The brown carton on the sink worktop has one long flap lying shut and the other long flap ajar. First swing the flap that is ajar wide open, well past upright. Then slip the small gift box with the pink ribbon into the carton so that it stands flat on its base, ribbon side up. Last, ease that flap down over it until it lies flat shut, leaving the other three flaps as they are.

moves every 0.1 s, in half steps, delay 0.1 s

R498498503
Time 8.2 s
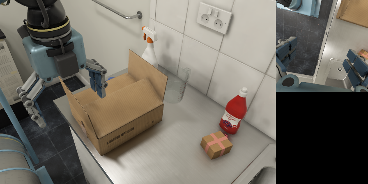C541 R466581332500600501577499563120

R498504513
R500510529498500499500
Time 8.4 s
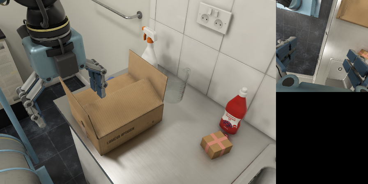C541 R466582334500600501577499563120

R501522553497500498500
R505532577495502497500
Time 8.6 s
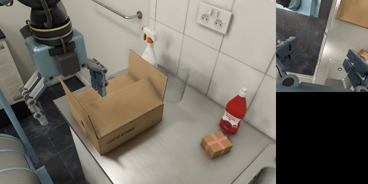C541 R466583338501600499577500563120

R505540594493502496500
R504544603494500494500
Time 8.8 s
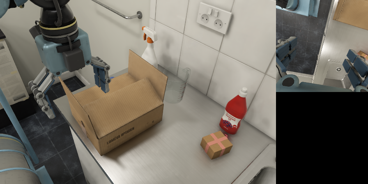C541 R467589349503600496578500563120

R504546608496500495500
R505546609496502495500
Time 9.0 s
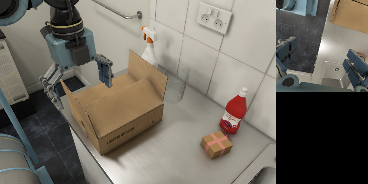C541 R467594360505600494578500563120

R508548608495502497500
R504548608495502497500
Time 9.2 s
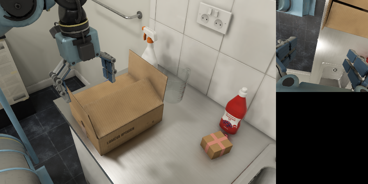C541 R468598368506599492578500562120

R506546607496500495500
R505546606496500495500
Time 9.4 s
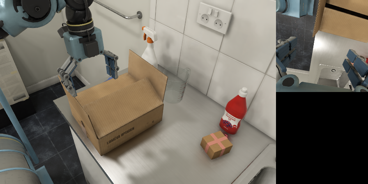C541 R468603379508599490579500562120

R506546607496502495500
R505548609495502497500
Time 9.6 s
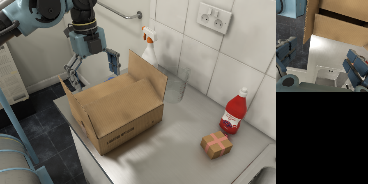C541 R469607390510599487579500561120

R506546607495500497500
R506546607495500497500
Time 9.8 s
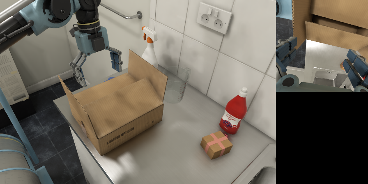C541 R470613401511598485579500561120

R504544603496502495500
R505544599496502495500
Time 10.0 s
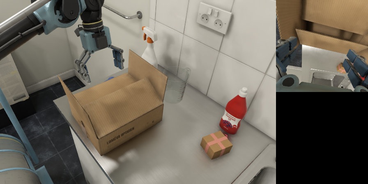C541 R470618414513598482580500560120

R504536582497500498500
R503526562497500498500
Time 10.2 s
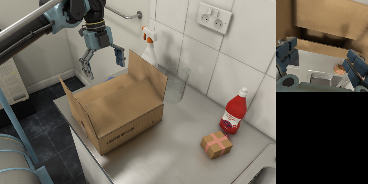C541 R471622422514597481580500560120

R500514536
hold
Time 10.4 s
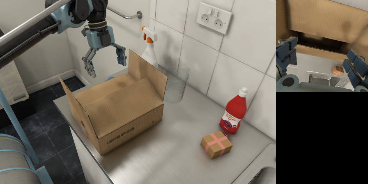C541 R471623424515597480580500560120

hold
hold
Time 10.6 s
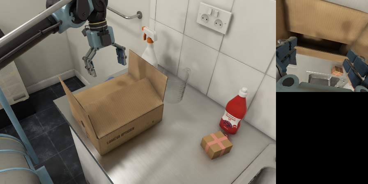C541 R471623425515597480580500560120

R499500502
hold
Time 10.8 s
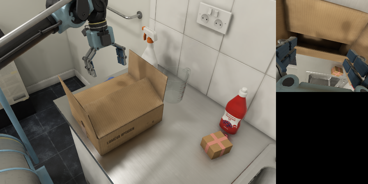C541 R471624425515597481580500560120

hold
R498498503
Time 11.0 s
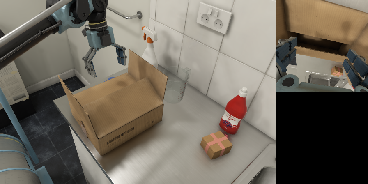C541 R471624425515597481580500560120

hold
hold
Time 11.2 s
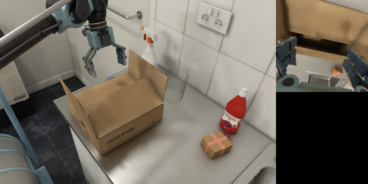C541 R471623425515597481580500560120

hold
R500518500498500499500
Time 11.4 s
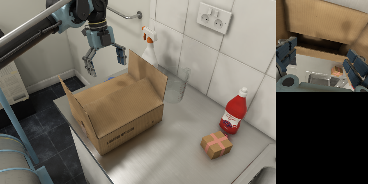C541 R471623425515597481580500560120

R503538495495500497500
R508564488492500495500
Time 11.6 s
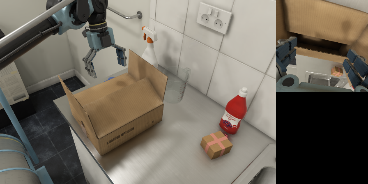C541 R472627424515597479580500560120

R511582483489500491500
R516586479489500491500
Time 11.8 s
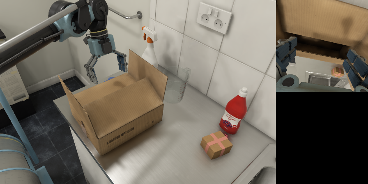C541 R473636422518595476580500560120

R517576478488500492500
R517558478490500493500
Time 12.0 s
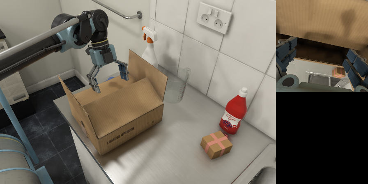C541 R475644420521594472580500560120

R516540479492500495500
R513508480492500495500
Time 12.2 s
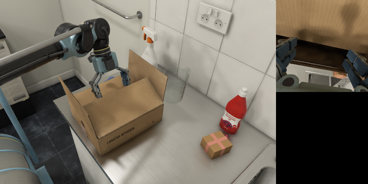C541 R477649417523592469580500560120

R515478481492500495500
R517460478492500495500
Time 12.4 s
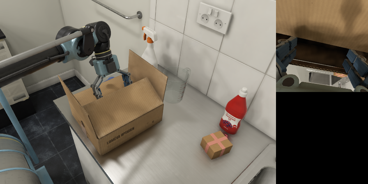C541 R478647415525591467580500560120

R521454471491500492500
R528450461489500491500
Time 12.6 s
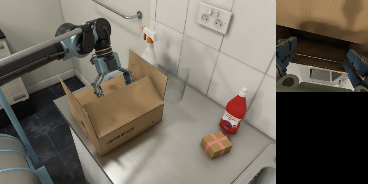C541 R481643412527589464580500560120

R536450452490500493500
R544456443498500499500
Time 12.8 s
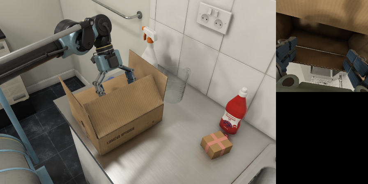C541 R484637407529587461580500560120

R548464438508500505500
R547476435515500510500
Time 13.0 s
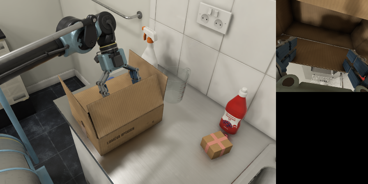C541 R489634400527589464580500560120

R546488441519500515500
R541498445522500517500
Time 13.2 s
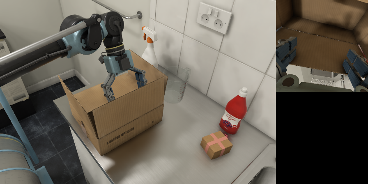C541 R495632392521594472580501560120

R539508451524500518500
R534516455525500516500
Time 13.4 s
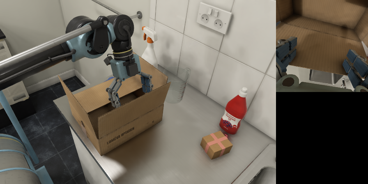C541 R499633387514597480580500560120

R531520460523500515500
R526522464521500516500
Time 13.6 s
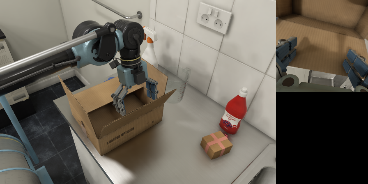C541 R502635384510599487580500560120

R521524471519500515500
R517522478516500513500
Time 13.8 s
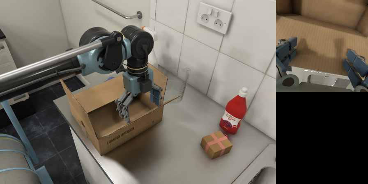C541 R504638380504600494580500560120

R513514484513500509500
R512492493507498504500
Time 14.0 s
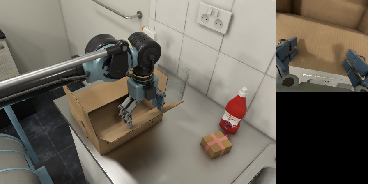C541 R506640378500600500580500560120

R512470500501496503500
R528454511496484502500
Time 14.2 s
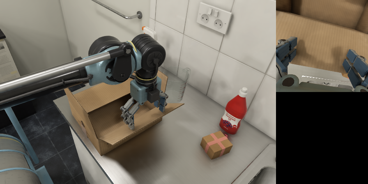C541 R507637378500600500579500562120

R553450518496472502500
R572458518496464502500
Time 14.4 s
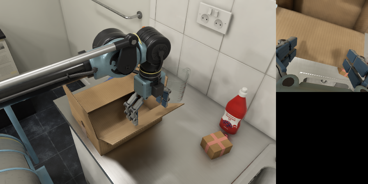C541 R512632380499600499573502569120

R579470514499462502500
R583486509499462502500
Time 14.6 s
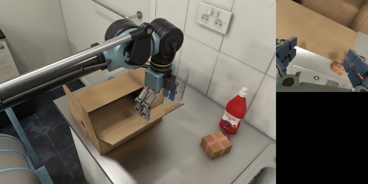C541 R521628381498600498563503578120

R583500504500460500500
R585512501500460500500
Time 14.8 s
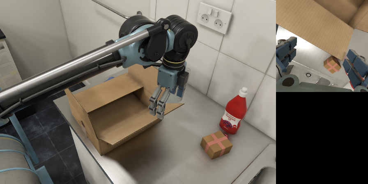C541 R529628381498600498551503586120

R585518498501462498500
R585524498501462498500
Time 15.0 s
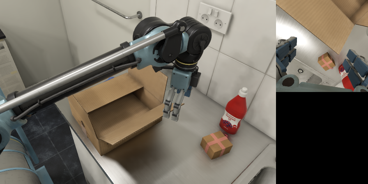C541 R538630381498600498538503592120

R581530493501462498500
R579538492501460498500
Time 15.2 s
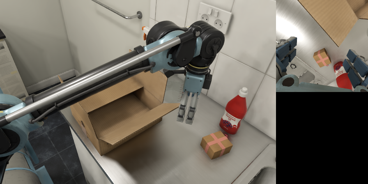C541 R547633380498600498525502597120

R576544490501462498500
R573552490501462498500
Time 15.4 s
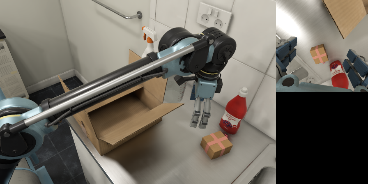C541 R557639378499600499507501600120

R569558490501462498500
R563566491500464500500
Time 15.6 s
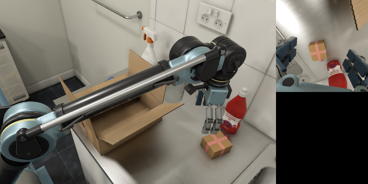C541 R564645377499600499493501600120

R556568491500468500500
R541558496501474498500
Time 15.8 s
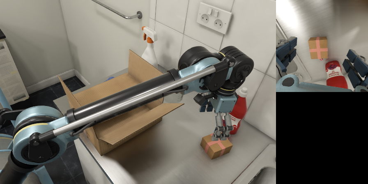C541 R569651376499600499484501599120

R525540498499482497500
R512520500
